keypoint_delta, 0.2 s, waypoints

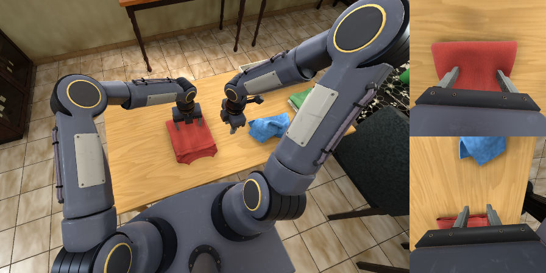R 103 633 392, 0 100 1, 33 1 -94, 40. L -72 694 436, 0 100 0, 97 0 23, 89. Base. Camera 726, 0 88 48, 100 0 0

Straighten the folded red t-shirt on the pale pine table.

R500500499497500504500500496 L500484500494500505506500495
